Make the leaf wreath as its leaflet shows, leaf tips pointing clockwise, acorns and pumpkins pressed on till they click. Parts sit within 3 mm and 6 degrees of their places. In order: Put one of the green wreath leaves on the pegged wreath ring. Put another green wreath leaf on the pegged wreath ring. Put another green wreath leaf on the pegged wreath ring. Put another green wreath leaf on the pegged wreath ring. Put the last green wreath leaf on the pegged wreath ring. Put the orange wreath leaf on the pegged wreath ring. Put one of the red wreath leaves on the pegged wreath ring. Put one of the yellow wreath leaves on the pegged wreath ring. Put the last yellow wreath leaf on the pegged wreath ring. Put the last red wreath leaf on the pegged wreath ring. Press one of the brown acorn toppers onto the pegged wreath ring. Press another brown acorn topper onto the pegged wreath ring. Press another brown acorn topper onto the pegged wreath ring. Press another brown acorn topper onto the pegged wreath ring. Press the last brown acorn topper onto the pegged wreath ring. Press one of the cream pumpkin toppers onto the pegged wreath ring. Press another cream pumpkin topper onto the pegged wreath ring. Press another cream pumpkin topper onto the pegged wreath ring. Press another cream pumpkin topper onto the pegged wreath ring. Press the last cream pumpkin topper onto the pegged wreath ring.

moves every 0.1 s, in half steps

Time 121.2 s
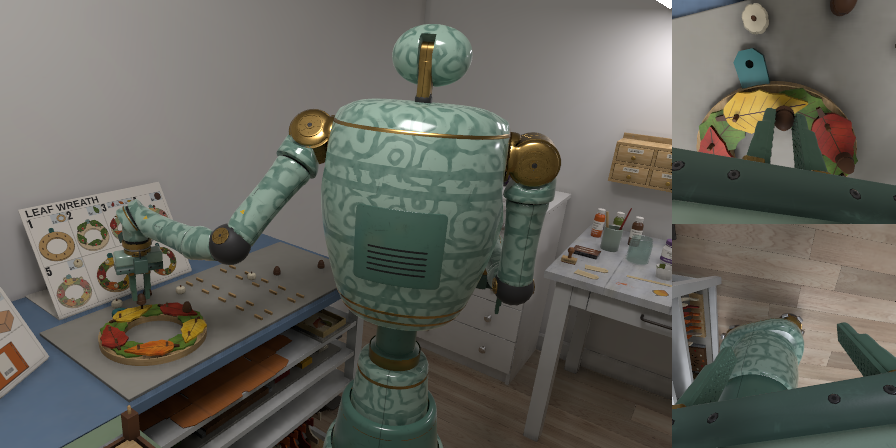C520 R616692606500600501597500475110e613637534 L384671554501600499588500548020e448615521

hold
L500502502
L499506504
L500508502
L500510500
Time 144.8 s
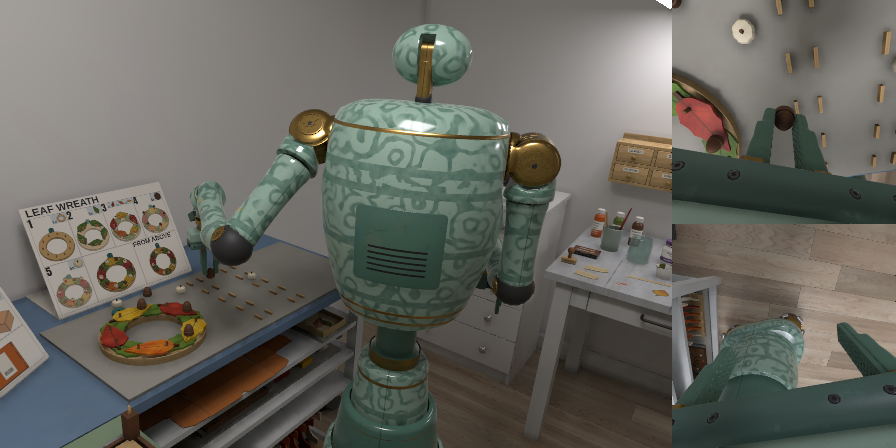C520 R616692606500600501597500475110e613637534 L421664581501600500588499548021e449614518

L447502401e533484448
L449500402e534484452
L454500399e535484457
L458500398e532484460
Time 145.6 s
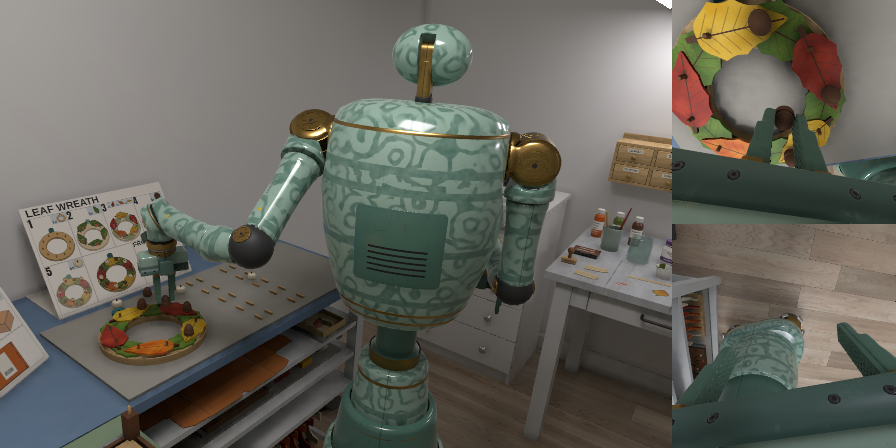C520 R616692606500600501597500475110e613637534 L403664539501600500588499548021e463607501

L474502391e524486477
L478504390e521488480
L481510395e518492486
L485516404e512496493
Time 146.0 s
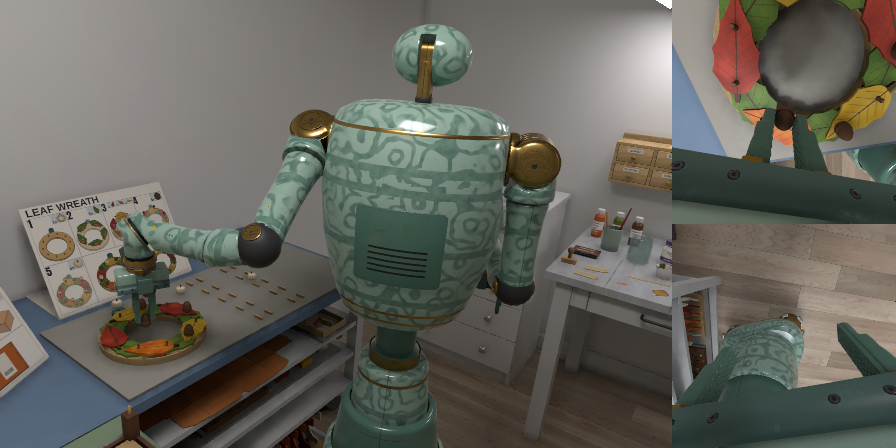C520 R616692606500600501597500475110e613637534 L399666516501600500588499548021e467605497

L492526430e508504500
L495530460e504510507
L499522485
hold
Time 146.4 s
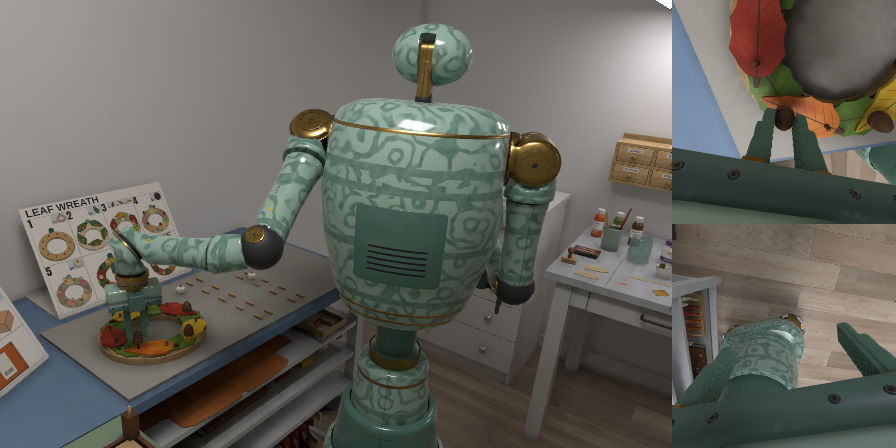C520 R616692606500600501597500475110e613637534 L398671509501600500588499548021e468606497

hold
hold
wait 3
L498498501
hold
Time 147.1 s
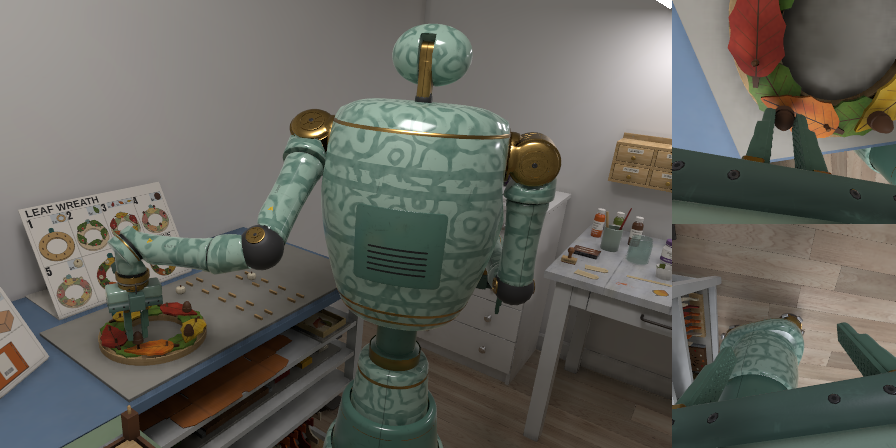C520 R616692606500600501597500475110e613637534 L398670509501600500587499548021e468606497

hold
hold
L502504500
L502506499
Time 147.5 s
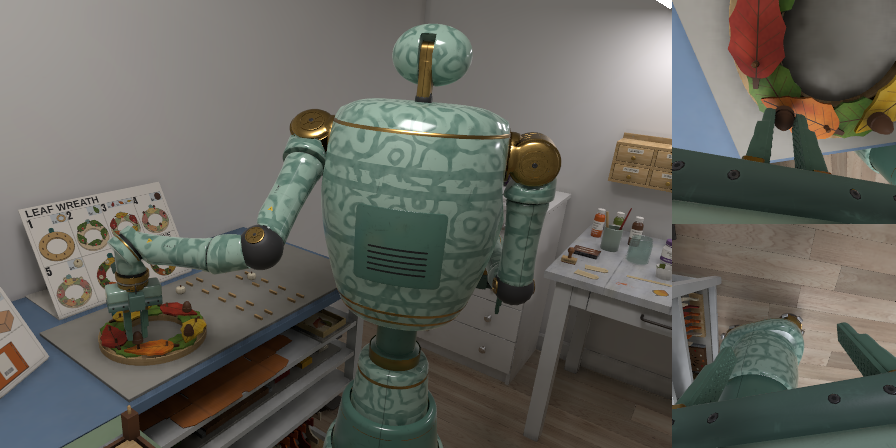C520 R616692606500600501597500475110e613637534 L398671509501600500587499548021e468606497

L502510499
L502510499
L500514500
L500514500
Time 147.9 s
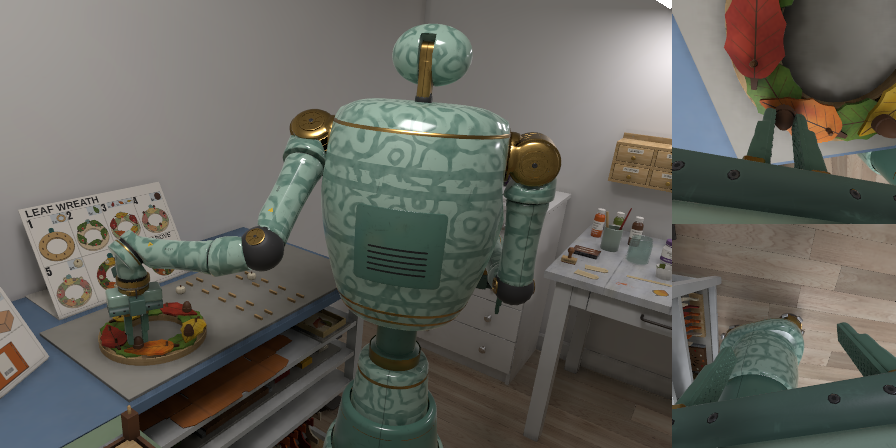C520 R616692606500600501597500475110e613637534 L398673509501600500587499548019e468607498

L500510502
hold
hold
L502514500
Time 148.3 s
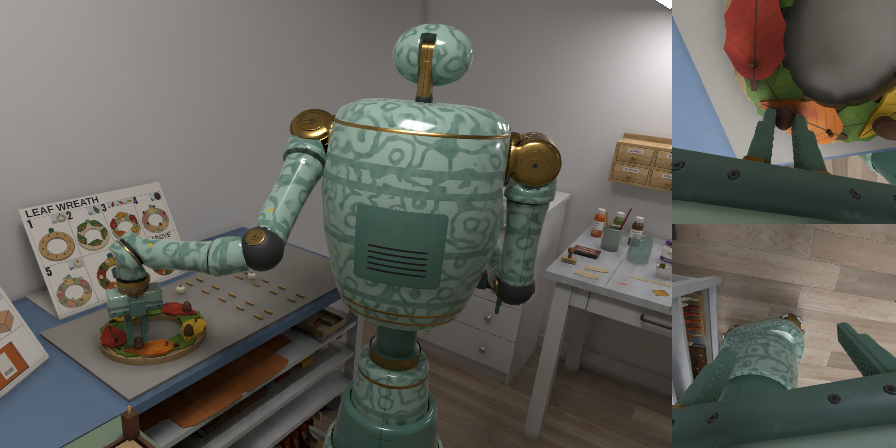C520 R616692606500600501597500475110e613637534 L398674509501600500587500548019e468607498

L502522500
L502524500
L500522500499500498500
L502508500
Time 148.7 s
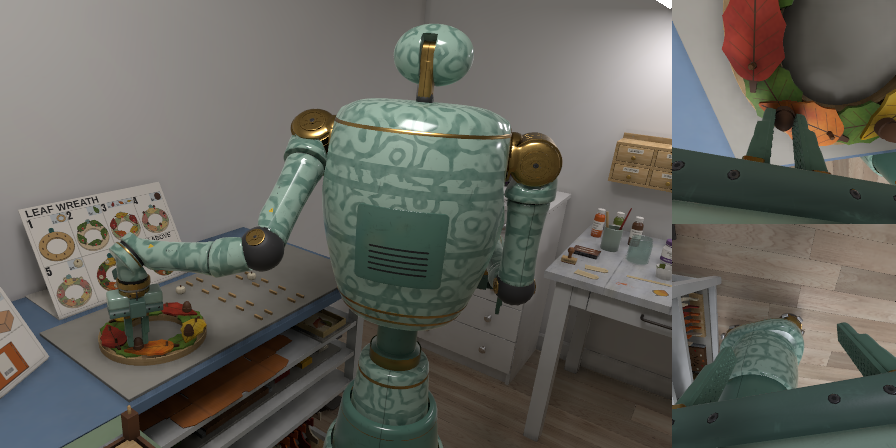C520 R616692606500600501597500475110e613637534 L398674509501600499588500548020e468608499

L502494500
L502490500
hold
hold
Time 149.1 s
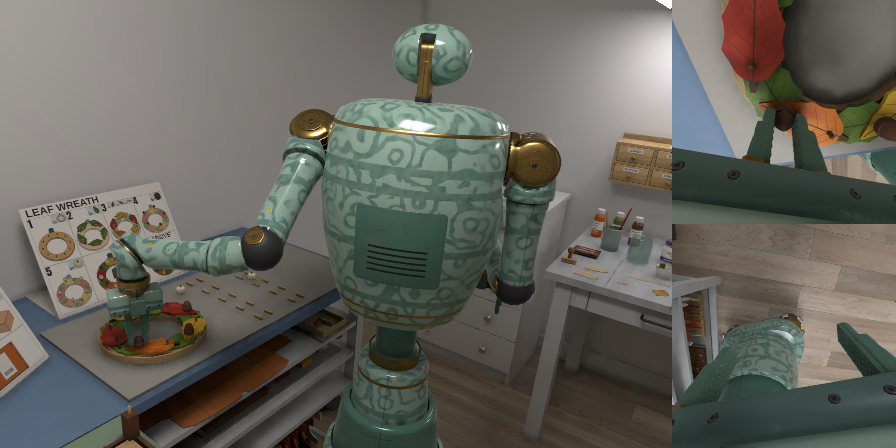C520 R616692606500600501597500475110e613637534 L398674509501600499587499548020e468607498

hold
L499502498
L499504498
L500504500
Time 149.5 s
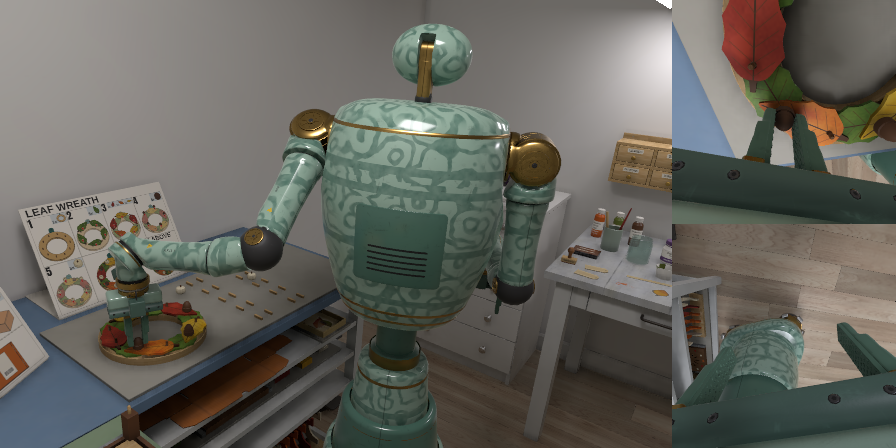C520 R616692606500600501597500475110e613637534 L398674509501600499588499548020e468607498

L500500500500500500511
hold
hold
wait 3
L501478502
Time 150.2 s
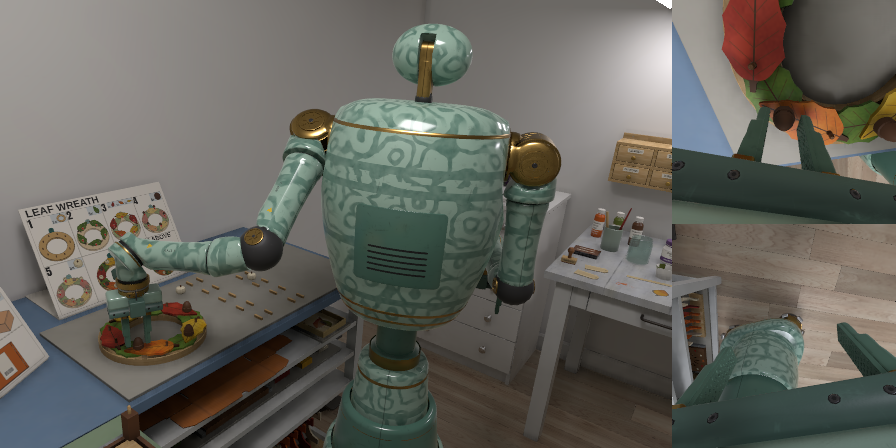C520 R616692606500600501597500475110e613637534 L398674509501600499588499548031e467607498

L499456512e498488489
L488450542
L478460577
L471476598
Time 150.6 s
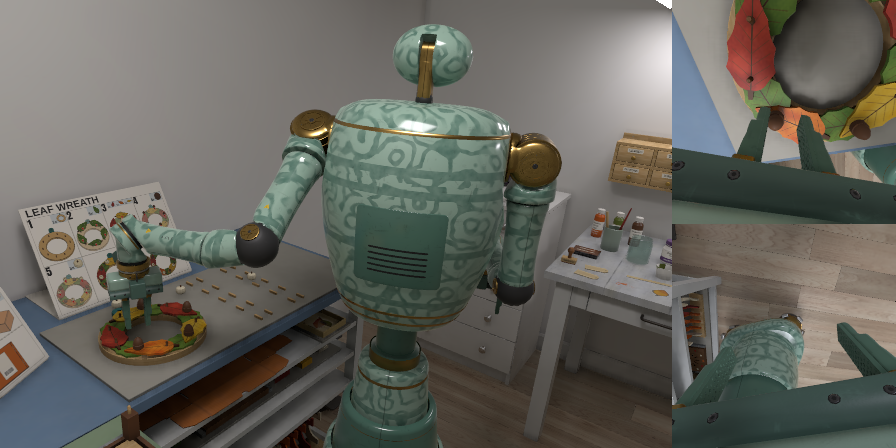C520 R616692606500600501597500475110e613637534 L396666517501600499588500548031e464605498

L470490604e447506535
L471496608e444512544
L471498608e443510548
L471498606e443508550
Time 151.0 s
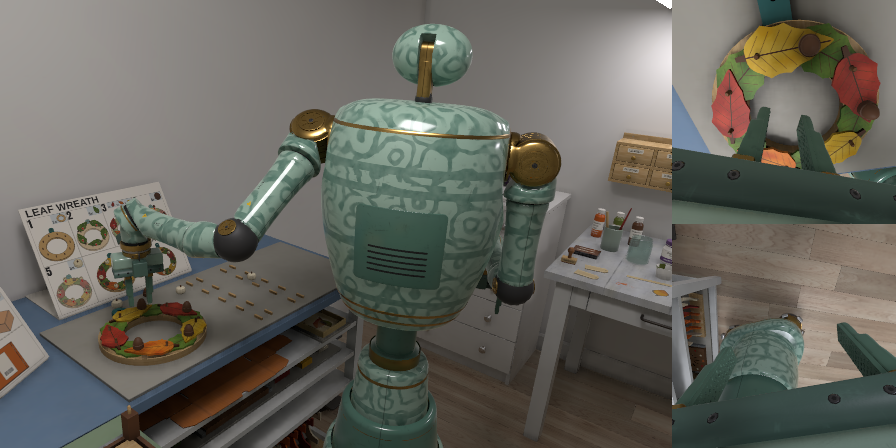C520 R616692606500600501597500475110e613637534 L390664539501600499587499548031e452606506

L471498608e444506557
L471498606e444506563
L471498606
L471502606
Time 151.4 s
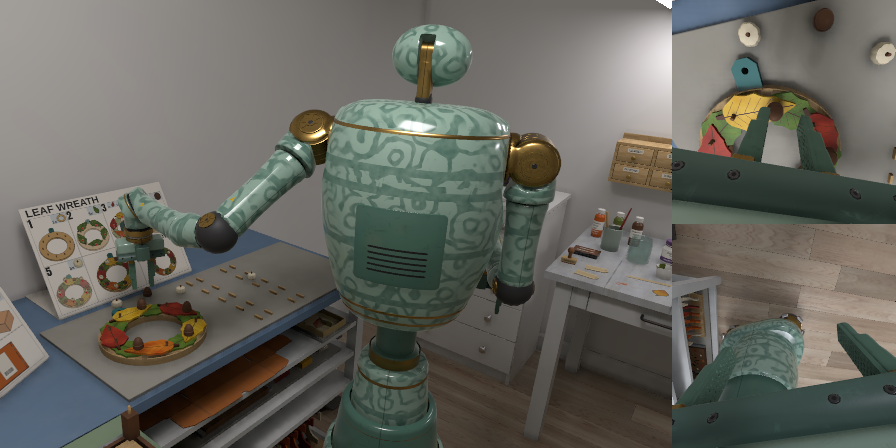C520 R616692606500600501597500475110e613637534 L383664561502600499588499548031e440607519

L470508604
L471526596
L477542581
L485548554
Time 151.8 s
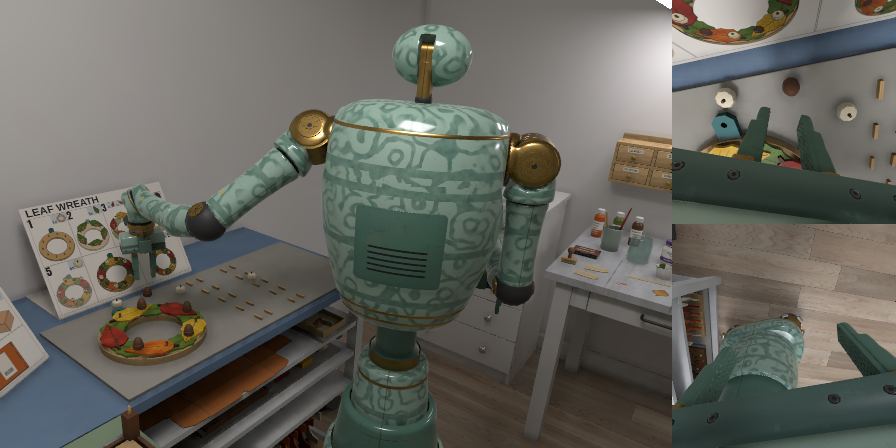C520 R616692606500600501597500475110e613637534 L377670581502600499587499548031e432607536

L494542525
L499526506
hold
hold
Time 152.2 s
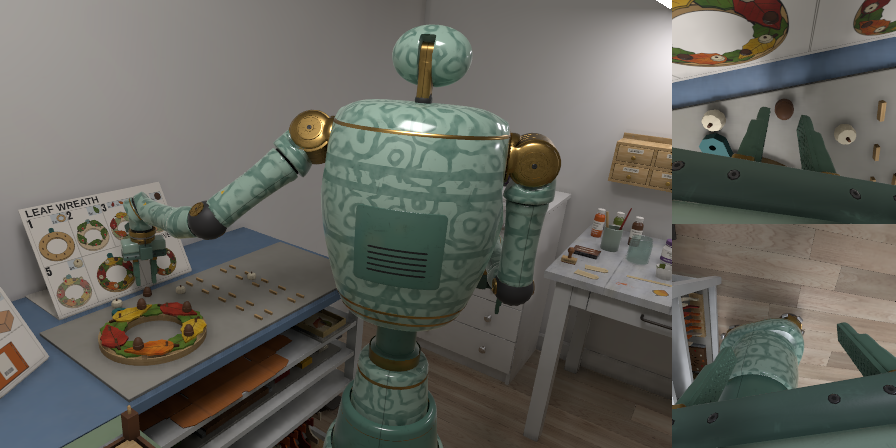C520 R616692606500600501597500475110e613637534 L377676585501600499588499548031e431609541

hold
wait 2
L502502499
hold
hold
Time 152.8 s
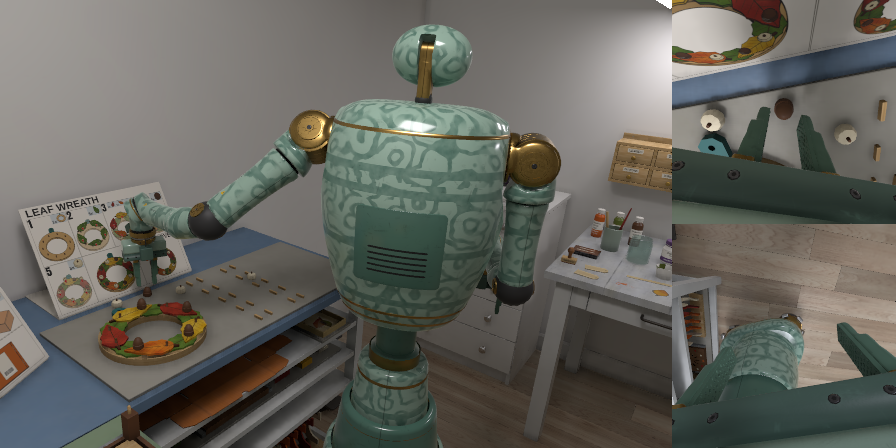C520 R616692606500600501597500475110e613637534 L377676584501600499588499548031e432609541

L500498498
hold
L500502498
L500514500
L500524500
L500526500
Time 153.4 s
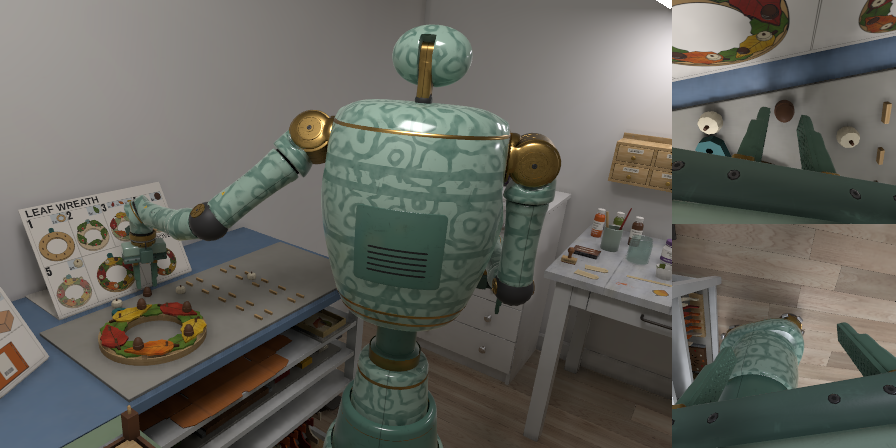C520 R616692606500600501597500475110e613637534 L377678584501600499588499548031e432610542

L500520498
L500512500
hold
hold
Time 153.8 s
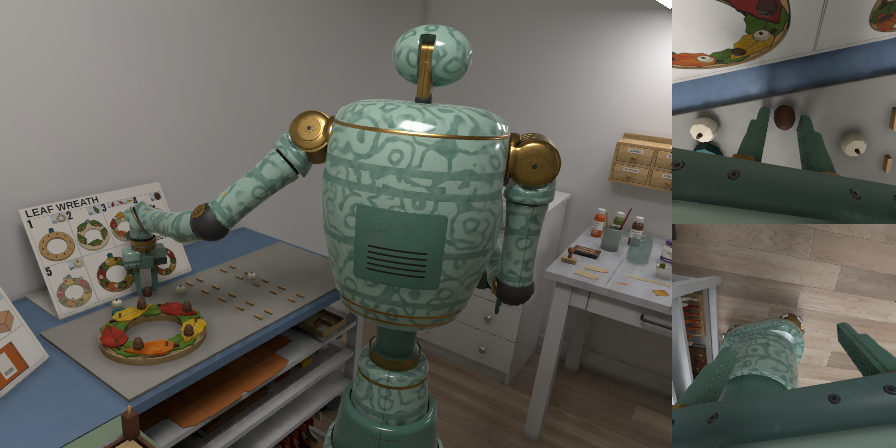C520 R616692606500600501597500475110e613637534 L377681584501600499588499548031e432611543

L500500500
L500500498500500500492
hold
L500500500500500500492
L500500500502500500492
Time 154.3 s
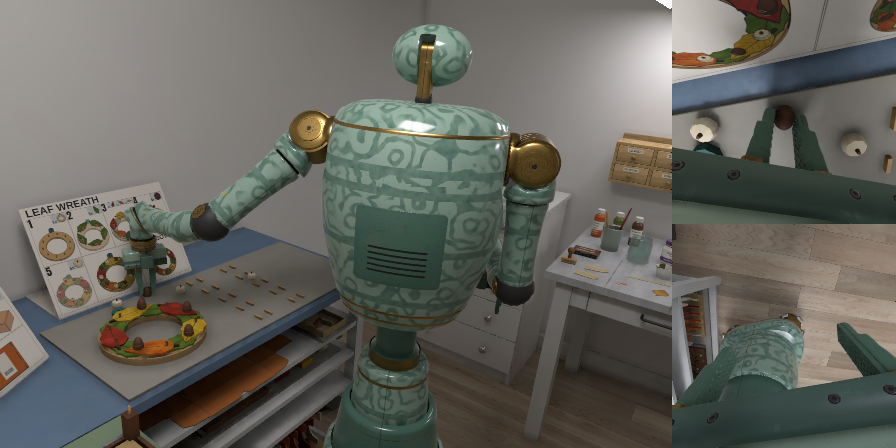C520 R616692606500600501597500475110e613637534 L377682584501600499588499548021e432611543

hold
L500500500500500500500
L500500500500500500492
hold
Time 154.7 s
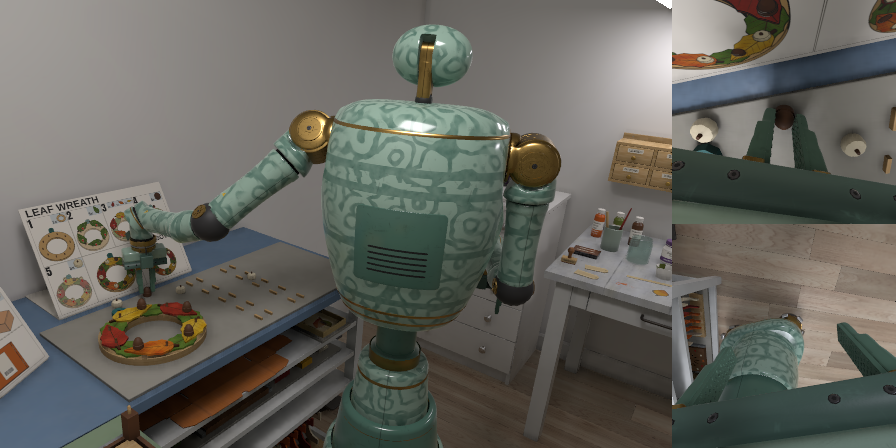C520 R616692606500600501597500475110e613637534 L377681584501600500588499548020e432611543

L500500498500500500500
hold
hold
L500482500500500500490e502500499
L500460498
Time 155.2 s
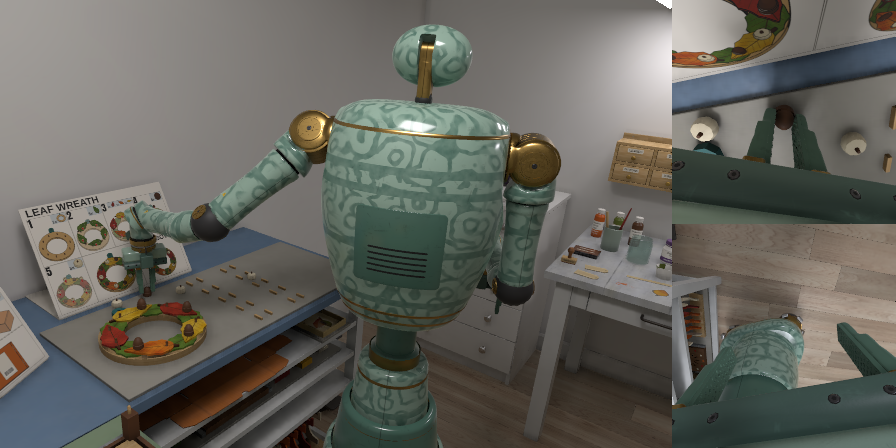C520 R616692606500600501597500475110e613637534 L377680584501600500588499548020e433611542

L500438484
L500428463
L499438436
L498458413
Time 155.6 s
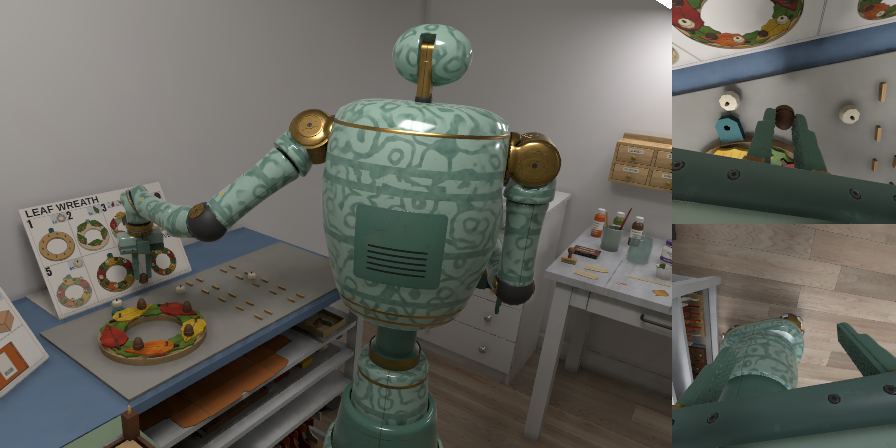C520 R616692606500600501597500475110e613637534 L377667577501600500588500548020e433607533

L496478403
L495492398498500500500
L496498396e528498451
L496500394
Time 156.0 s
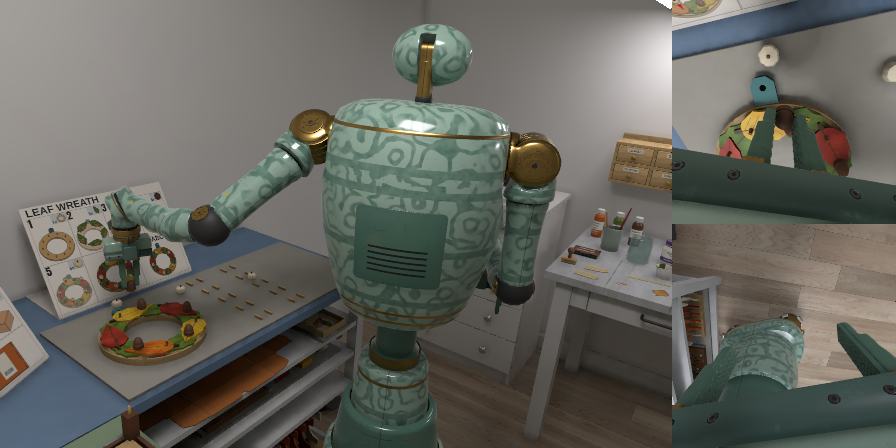C520 R616692606500600501597500475110e613637534 L376664556501600500588499548020e438605521

L496502396
L495504398
L496510403
L496516411
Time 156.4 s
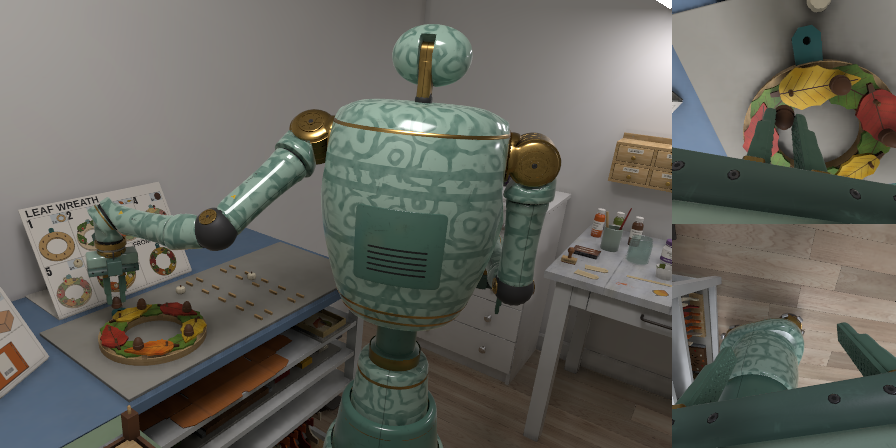C520 R616692606500600501597500475110e613637534 L375665535501600500588499548020e442604513

L499526436
L500530465
L500520490
hold
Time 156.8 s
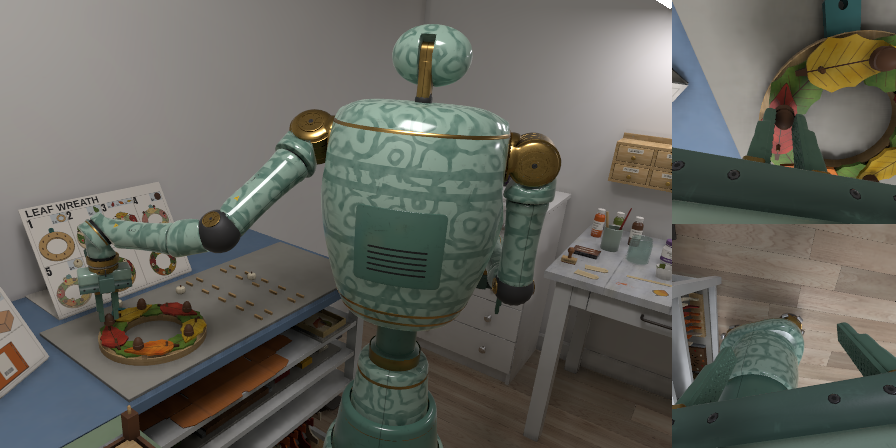C520 R616692606500600501597500475110e613637534 L375670526501600499588499548020e444604512

L500500500
hold
hold
L498500500
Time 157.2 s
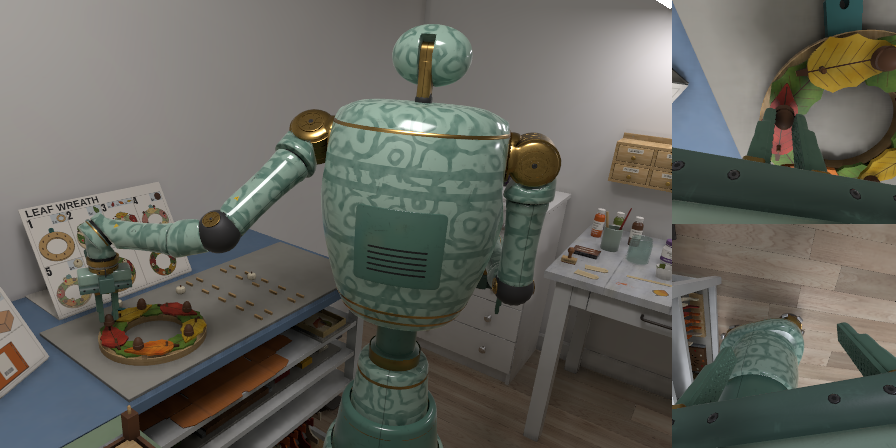C520 R616692606500600501597500475110e613637534 L375671526501600499588500548020e444604512

L498502500
L500506500
L500510500
L500514500
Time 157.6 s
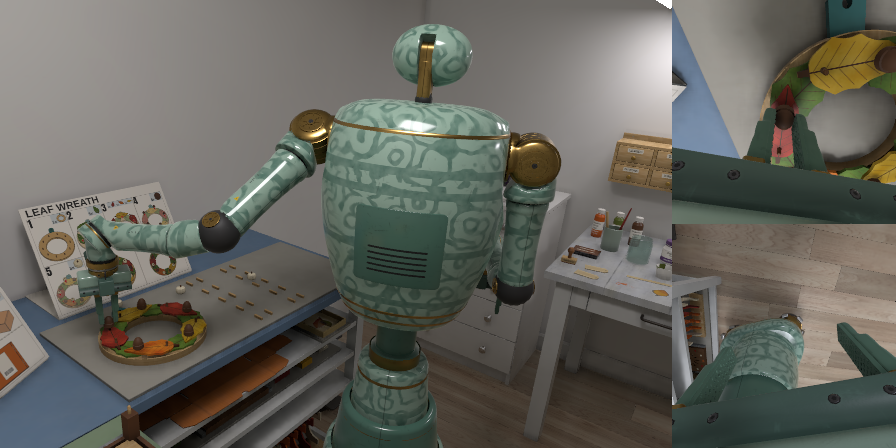C520 R616692606500600501597500475110e613637534 L374672526501600499588500548020e444605512

L500516500
L500510500e502510509
hold
hold
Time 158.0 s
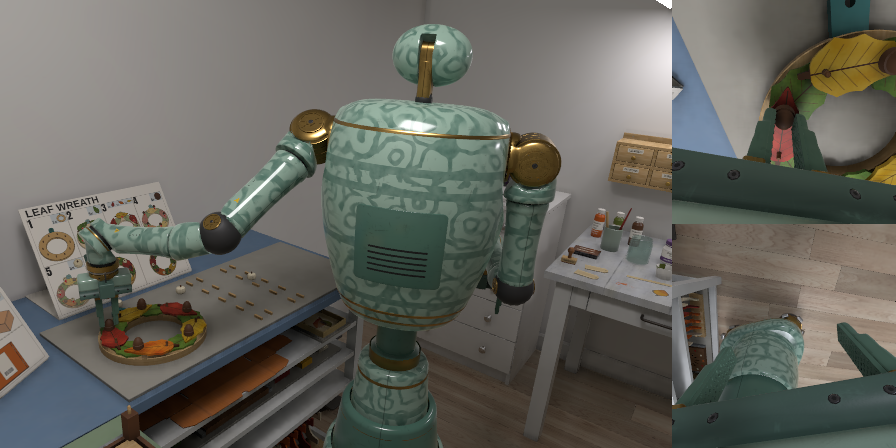C520 R616692606500600501597500475110e613637534 L374674526501600499588500548020e444606514

L500512500
L500520500
L500524500
hold
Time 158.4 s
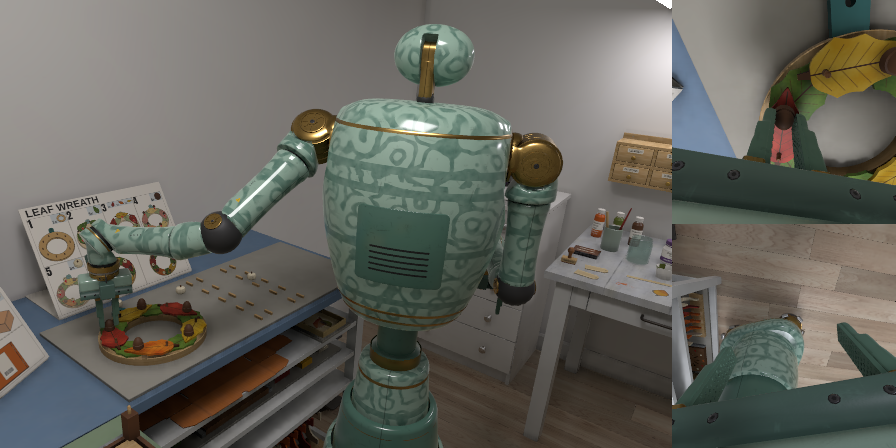C520 R617692606500600501597500475110e613637534 L375674526500600499588500548020e443606514

L500508500
L500494498
L500492498
L500492500
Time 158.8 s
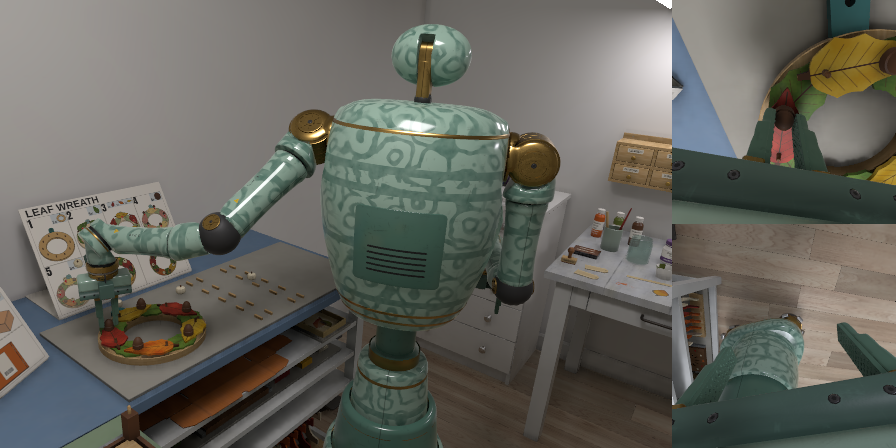C520 R616692606500600501597500475110e613637534 L374674526501600499588500548020e444606514

hold
hold
hold
L500500500
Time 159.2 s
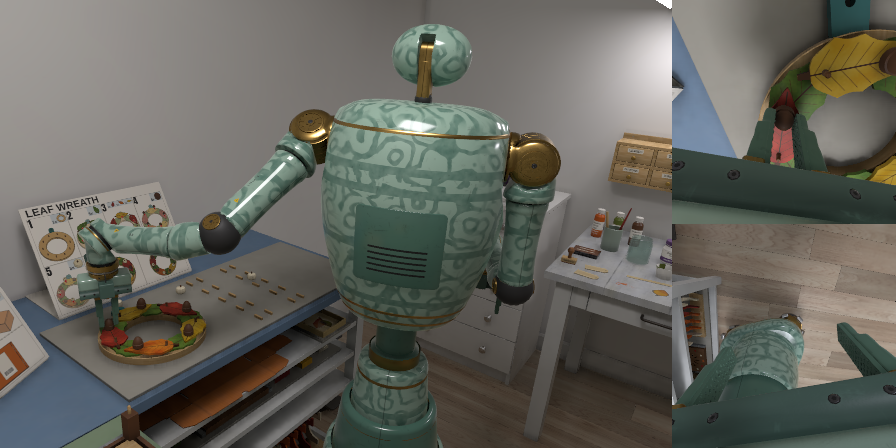C520 R616692606500600501597500475110e613637534 L374674526501600499588500548020e444606514

L500502500
hold
L502500500502500500511
L502498500
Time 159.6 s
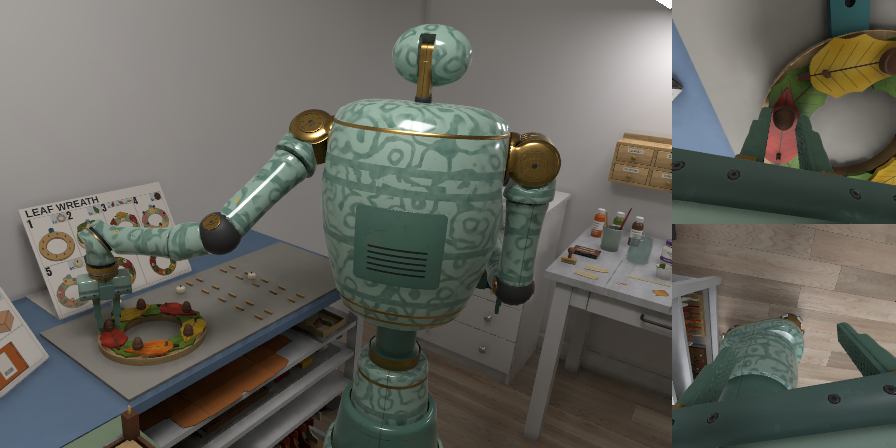C520 R616692606500600501597500475110e613637534 L374674526501600500588499548031e444606514

hold
hold
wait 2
L500478500
L498456508
